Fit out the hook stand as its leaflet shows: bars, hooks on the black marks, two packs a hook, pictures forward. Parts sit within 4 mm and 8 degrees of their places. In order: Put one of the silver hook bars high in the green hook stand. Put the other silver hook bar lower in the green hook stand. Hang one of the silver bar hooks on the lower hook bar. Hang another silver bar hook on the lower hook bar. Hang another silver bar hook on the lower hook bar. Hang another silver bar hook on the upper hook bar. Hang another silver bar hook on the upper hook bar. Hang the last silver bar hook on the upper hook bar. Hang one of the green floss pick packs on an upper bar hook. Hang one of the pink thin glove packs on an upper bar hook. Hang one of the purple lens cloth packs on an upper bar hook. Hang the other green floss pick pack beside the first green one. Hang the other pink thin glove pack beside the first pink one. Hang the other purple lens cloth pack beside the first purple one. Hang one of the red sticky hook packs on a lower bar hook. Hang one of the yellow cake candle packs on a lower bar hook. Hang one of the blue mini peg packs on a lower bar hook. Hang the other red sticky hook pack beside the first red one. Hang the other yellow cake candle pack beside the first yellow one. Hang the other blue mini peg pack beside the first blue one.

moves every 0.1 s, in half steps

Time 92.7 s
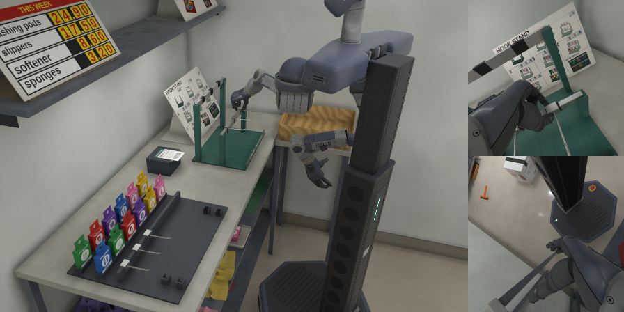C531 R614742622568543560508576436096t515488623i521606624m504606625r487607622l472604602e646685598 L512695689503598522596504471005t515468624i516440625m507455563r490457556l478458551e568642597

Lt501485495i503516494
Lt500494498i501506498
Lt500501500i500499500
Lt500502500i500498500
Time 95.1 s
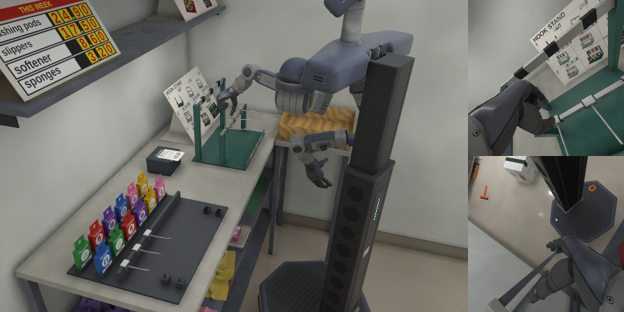C531 R614742622568543560508576435096t515488623i521606624m504606625r487607622l472604602e646685598 L496680644500600502596500471017t515476624i515430625m506457574r490460566l478461559e585642591

L463490400494500502500e507504494
L463494398e501506496
L463496398e496508499
L463498398e488508503
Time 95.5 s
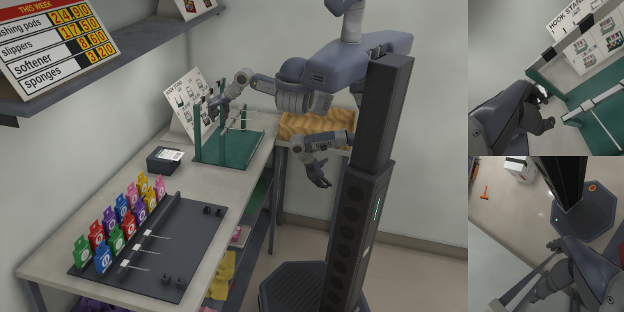C531 R614743622568543560508576436096t515488623i521606624m504606625r487607622l472604602e646685598 L488679622500600501596500471017t515476624i515430625m506457574r490460566l478461559e586643590

L461500399e483508507
L461502399
L463506398
L461508401
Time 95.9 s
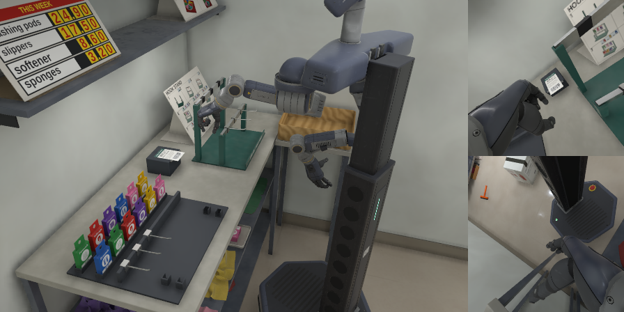C531 R614742622568543560508576436096t515488623i521606624m504606625r487607622l472604602e646685598 L479680599500600501596500471017t515476624i515430625m506457574r490460566l478461559e580646592

L461510401e445516512
L461512401e437516512
L461516401e427520507
L461518401e420524503
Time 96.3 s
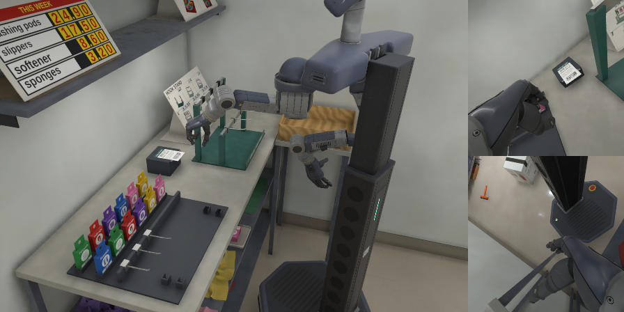C531 R614742622568543560508576436096t515488623i521606624m504606625r487607622l472604602e646685598 L470683577500600500596500471017t515476624i515430625m506457574r490460566l478461559e566650594

L459520401e414524496
L460522403e410524489
L460524405e408524481
L460526405e408524473
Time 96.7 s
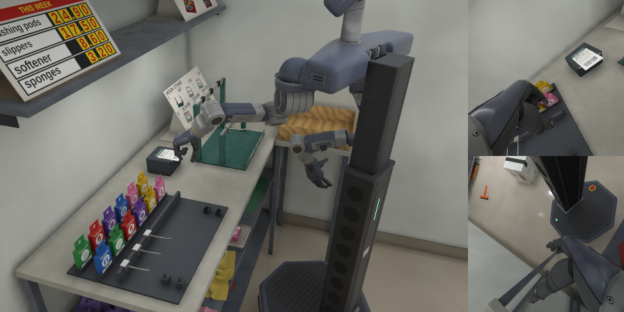C531 R613742622568543560508576436096t515488623i521606624m504606625r487607622l472604602e646685598 L461689556500600500596500471017t515476624i515430625m506457574r490460566l478461559e546656591

L462528404e410522466
L463530406e415520458
L461532407e417518452
L461532407e422516446
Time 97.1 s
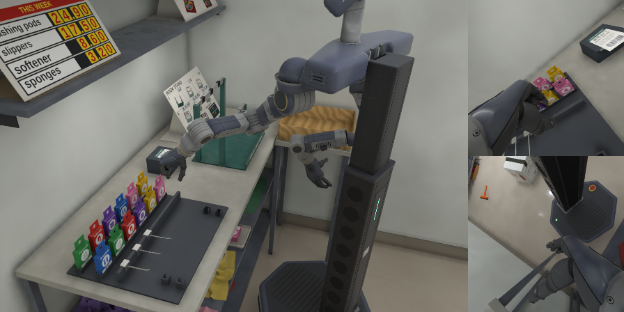C531 R613742622568543560508576436096t515488623i521606624m504606625r487607622l472604602e646685598 L452696535500600501596500471017t515476624i515430625m506457574r490460566l478461559e526660582

L461534407498500501500e427512443
L461536409e432508439
L461536409e437506434
L461538409e442504430
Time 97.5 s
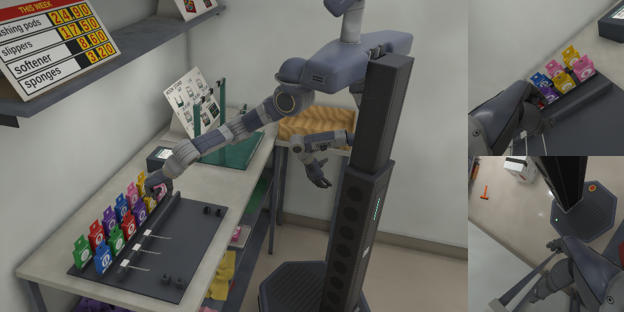C531 R613742622568543560508576436096t515488623i521606624m504606625r487607622l472604602e646685598 L443704515500600500596500471017t515476624i515430625m506457574r490460566l478460559e510662568

L464538410e446500429
L466536418e453496432
L468534428
L477528444
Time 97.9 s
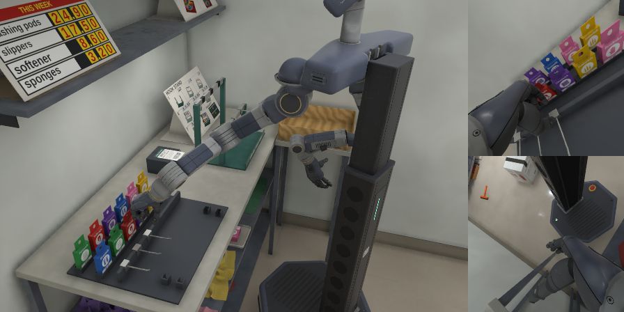C531 R613742622568543560508576436096t515488623i521606624m504606625r487607622l472604602e646685598 L436712499500600500596500471017t515476624i515430625m506457574r490460566l478460559e499662552

L484520463
L493508483
L499500496
hold
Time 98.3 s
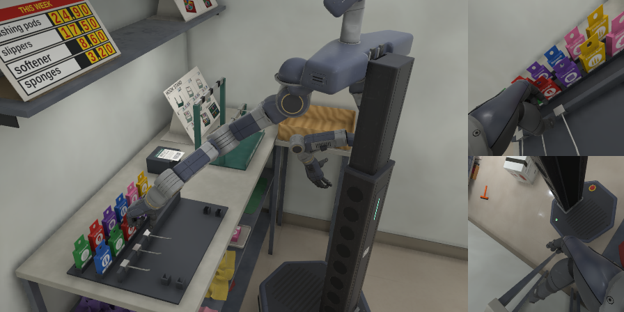C531 R613742622568543560508576436096t515488623i521606624m504606625r487607622l472604602e646685598 L433715494500600500596500471017t515476624i515430625m506457574r490460566l478460559e497662547

hold
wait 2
L504498501
L505496503
hold
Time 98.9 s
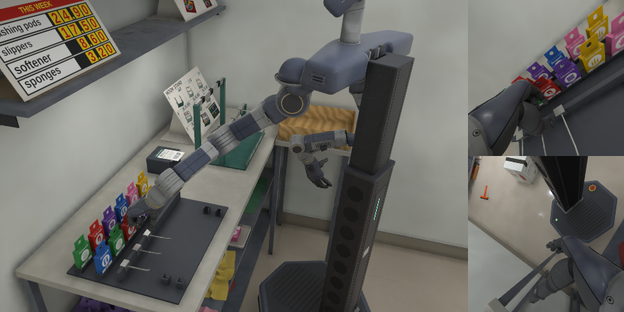C531 R613742622568543560508576436096t515488623i521606624m504606625r487607622l472604602e646685598 L433715494500600500596500471017t515476624i515430626m506457574r490460566l478460559e497662548

hold
hold
L502510501
L502520501
L504526501
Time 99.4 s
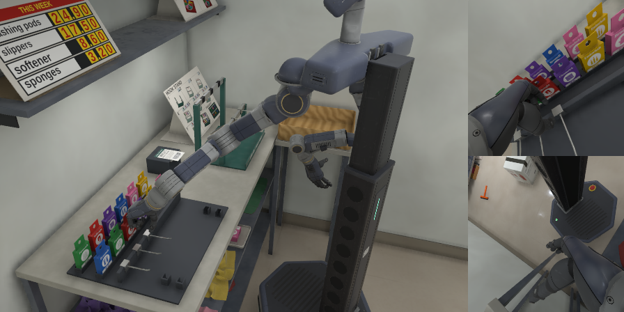C531 R613742622568543560508576436096t515488623i521606624m504606625r487607622l472604602e646685598 L433717494500600500596500471017t515476624i515430625m506457574r490460566l478460559e498663547

L504530501
L502528499e501502496
L502520499
L502510501
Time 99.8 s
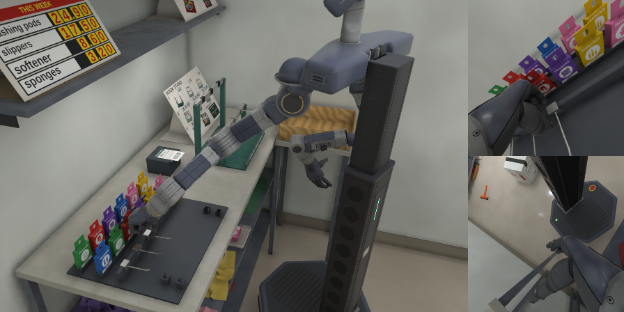C531 R613742622568543560508576436096t515488623i521606624m504606625r487607622l472604602e646685598 L433723494500600500596500471017t515476624i515430625m506457574r490460566l478460559e499663546

hold
hold
Lt500497501i500505500
L502498499t500496501
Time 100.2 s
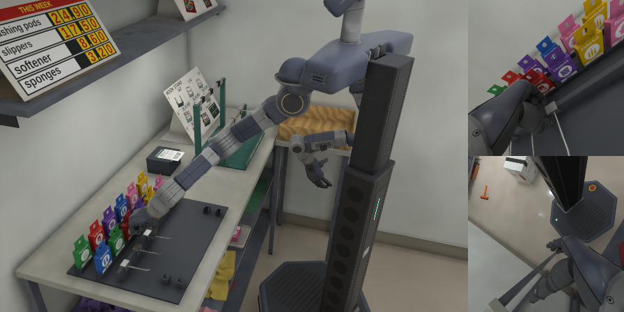C531 R613742622568543560508576436096t515488623i521606624m504606625r487607622l472604602e646685598 L434724494500600500596500471015t515475624i515432626m506457574r490460566l478460559e499664547

Lt500496500i500506500
Lt500494500i500506500
Lt500495500i500506500
Lt500495500i500506500
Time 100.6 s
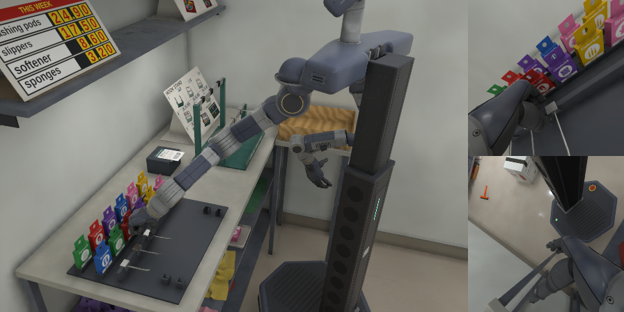C531 R613742622568543560508576436096t515488623i521606624m504606625r487607622l472604602e646685598 L433724494500600500596500471007t515470625i515438626m506457574r490460566l478460559e499664546

Lt500499499i500503499
Lt501491497i502510497m500500499r500500499l501500499
Lt502484495i503517494m500500497r500500497l501500497
Lt502480493i504520492
